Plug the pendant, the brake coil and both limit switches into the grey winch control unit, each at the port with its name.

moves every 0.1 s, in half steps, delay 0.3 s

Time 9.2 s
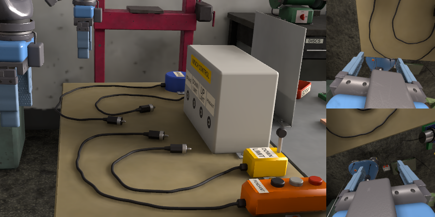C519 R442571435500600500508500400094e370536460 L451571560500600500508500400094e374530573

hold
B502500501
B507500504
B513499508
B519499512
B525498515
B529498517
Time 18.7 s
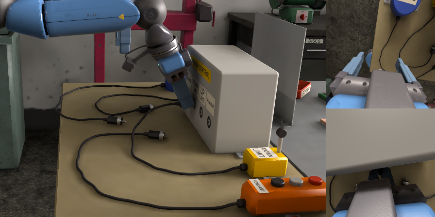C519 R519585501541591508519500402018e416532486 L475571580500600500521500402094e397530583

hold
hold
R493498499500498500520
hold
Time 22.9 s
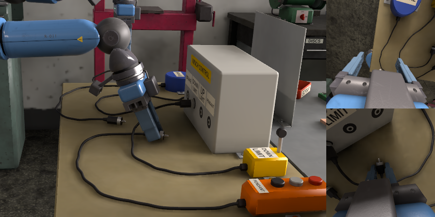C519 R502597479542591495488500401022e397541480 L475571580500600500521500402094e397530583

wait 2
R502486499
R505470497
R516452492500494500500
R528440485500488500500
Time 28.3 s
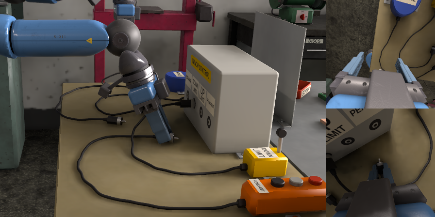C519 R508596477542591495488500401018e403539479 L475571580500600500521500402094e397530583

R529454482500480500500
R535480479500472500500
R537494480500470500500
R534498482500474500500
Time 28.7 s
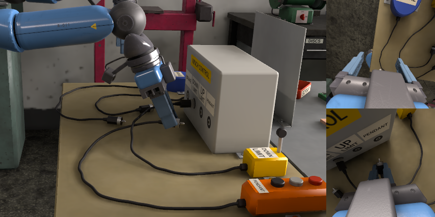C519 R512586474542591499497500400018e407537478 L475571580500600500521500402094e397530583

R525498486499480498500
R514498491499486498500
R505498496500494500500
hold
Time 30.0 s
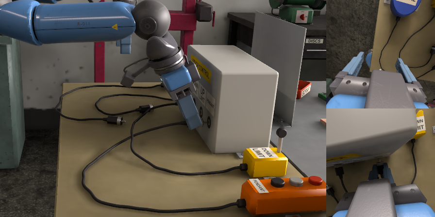C519 R523585471542591508519500402018e419530474 L475571580500600500521500402094e397530583

R531500505
R533500504502500495500
R536500505
hold
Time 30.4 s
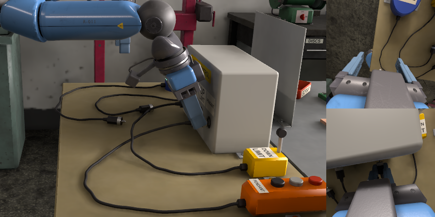C519 R524585471541591508519500402018e422528474 L474571580500600500520500402094e397530583

hold
R530500503
hold
R529500504
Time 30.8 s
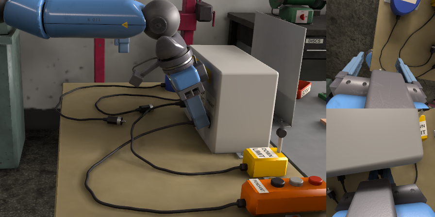C519 R525585471541591508519501402018e423526474 L474570580501600500520500402094e397530583

R521500503
R512500501499500494500
R503500501500500496500
R496500500499500498500
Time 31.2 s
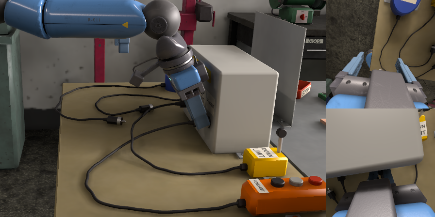C519 R525585471541591508519500402018e423527474 L474571580500600500521500402094e397530583

R496500500500500500500
hold
hold
R496500500500500500520
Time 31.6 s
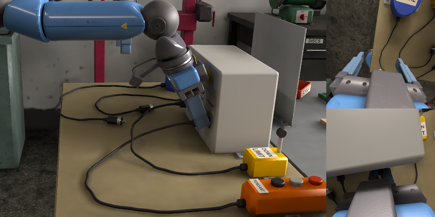C519 R526585471542591508519499402018e421528474 L476571580500600500521500402094e397530583

hold
hold
hold
hold
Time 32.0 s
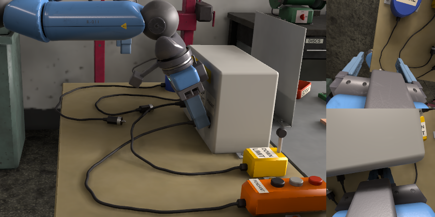C519 R526585471542590508519499402018e421528474 L475571580500600500521500402094e397530583

hold
hold
hold
R498492501
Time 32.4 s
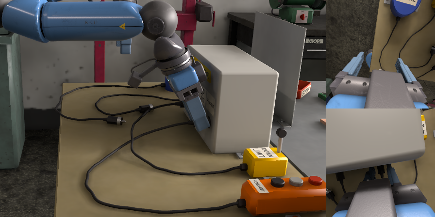C519 R525585471542591508519499402038e420529474 L475571580500600500521500402094e397530583

R491478500
R479464503502498499500
R467454513500496500500
R460462537500492500500
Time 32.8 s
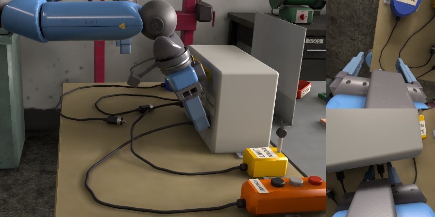C519 R524584471542591508519499402038e420529474 L475571580500600500521500402094e397530583

R454488568500486500500
R454508590501482502500
R456512595501482502500
R455512594500482500500
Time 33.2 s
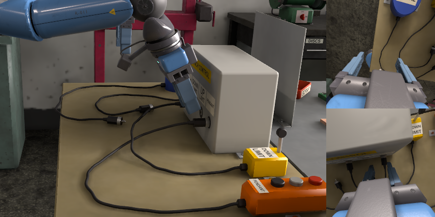C519 R517576476542590510523500403038e412534477 L475571580500600500521500402094e397530583

R455514592500482500500
R455512592500482500500
R453512593500480500500
R458520586502482499500
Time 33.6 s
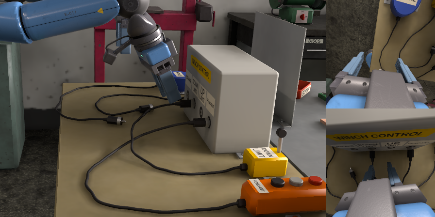C519 R507579497540591515537500407038e404538483 L475571580500600500521500402094e397530583

R465536572503488501500
R474542552501492502500
R484538532
R493524514
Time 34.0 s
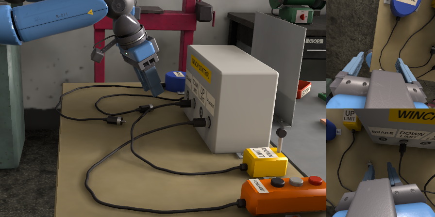C519 R497584518537590521549500413038e398540487 L475571580500600500521500402094e397530583

hold
hold
hold
hold
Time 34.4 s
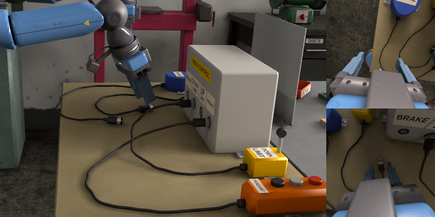C519 R495590523536591521550500414038e397540487 L475571580500600500521500402094e397530583

R500508500
R500516500
R500522500
R500524500
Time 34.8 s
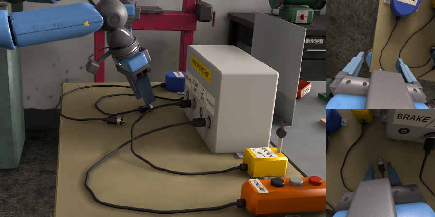C519 R495591522536591521551500414038e397540487 L475571580500600500521500402094e397530583

R500522500
R500516500
R500508500
R500502500
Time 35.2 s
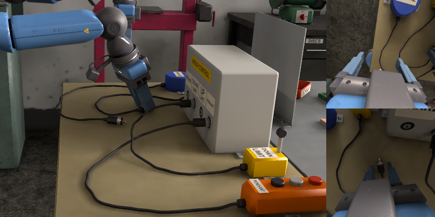C519 R495596522536591521551500414038e397540487 L475571580500600500521500402094e397530583

hold
R500500500500500500462
hold
hold
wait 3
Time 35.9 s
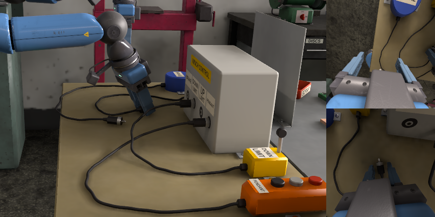C519 R495597522536591521551500414031e397540487 L475571580500600500521500402094e397530583

hold
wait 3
R501484497
R502466495
R506442489
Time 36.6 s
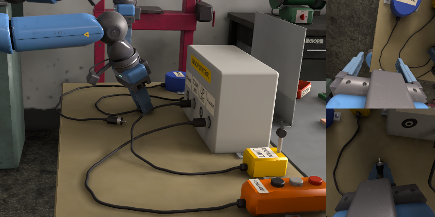C519 R495597522536591521551500414018e397540487 L475571580500600500521500402094e397530583

R510426480
R521428459500508500500
R533444438500516500500
R542470421500522500500
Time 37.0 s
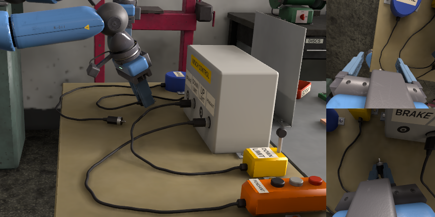C519 R496586520537591521550500414018e398540487 L475571580500600500521500402094e397530583

R549490411500524500500
R551500406500526500500
R550502408499526498500
R543514422497524499500
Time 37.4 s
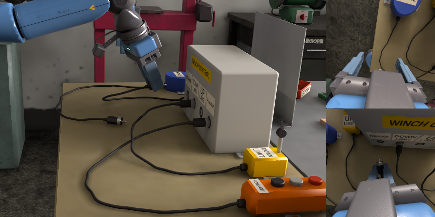C519 R505578504539591516537501407018e404538484 L475571580500600500521500402094e397530583

R536524441498518501500
R527528468500510500500
R515528489
R504518500
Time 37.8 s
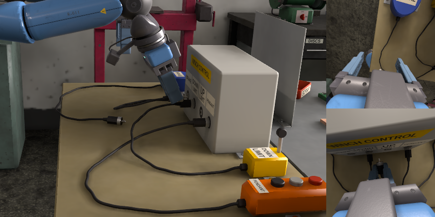C519 R515581486541591509521500402018e411535480 L475571580500600500521500402094e397530583

hold
hold
hold
hold
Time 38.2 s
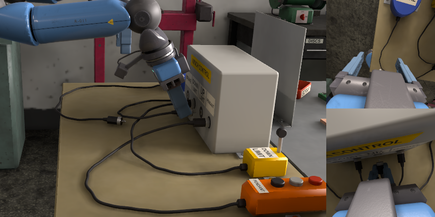C519 R517585485542591508519500402018e412534479 L475571580500600500521500402094e397530583

hold
R505500502
R512500503
R515500504
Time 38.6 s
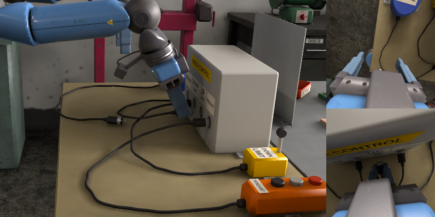C519 R517585485542591508519500402018e412534479 L475571580500600500521500402094e397530583

R515498504
R518498505499500498500
R520500504501500497500
R524498504
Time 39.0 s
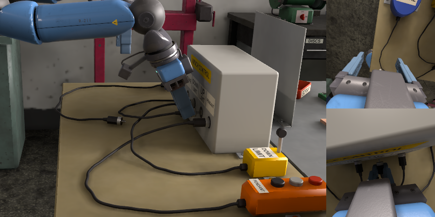C519 R520585486541591508519500402018e415532480 L475571580500600500521500402094e397530583

R530500503500500496500
R534500506
R536500507501500493500
R531500505
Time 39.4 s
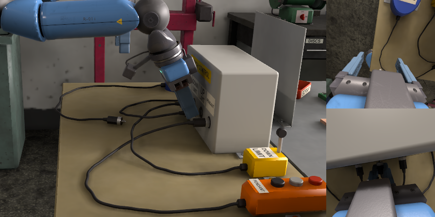C519 R522585486542591508519500402018e418530480 L474571580500600500520500402094e397530583

hold
hold
hold
R523500502501500493500
